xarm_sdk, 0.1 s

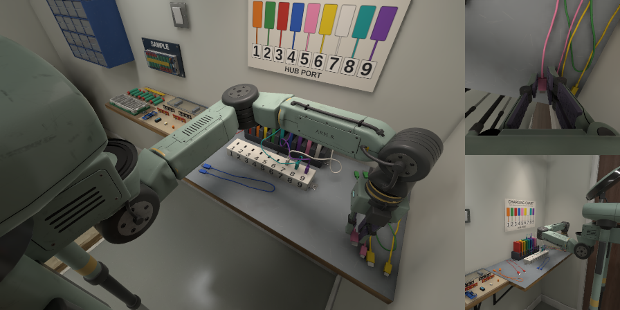R 547 -392 50, 3 1 -100, 25 -97 0, 16. Base. Camera 168 -330 534, 58 47 -66, 60 -80 -4
arm.set_servo_cartesian([547.2, -392.1, 50.1, 180.0, -1.9, 14.6])
arm.set_gripper_position(111)
base.move(0.0, 0.0, 0.0)

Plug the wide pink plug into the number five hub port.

arm.set_servo_cartesian([551.0, -373.0, 69.8, 180.1, -5.2, 33.2])
arm.set_gripper_position(95)
base.move(-0.1, 0.0, 0.0)
